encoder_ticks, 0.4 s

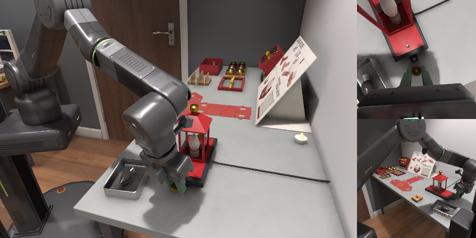R joints 45 65 45 19 71 -97, 552 -477 38, 21 21 -95, 72 -70 0, 24. Torso joints 430. Base. Camera 520 -906 451, 9 88 -47, 99 -12 -4
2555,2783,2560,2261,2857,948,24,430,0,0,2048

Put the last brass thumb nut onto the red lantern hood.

2506,2769,2544,2249,2928,828,18,430,0,0,2048
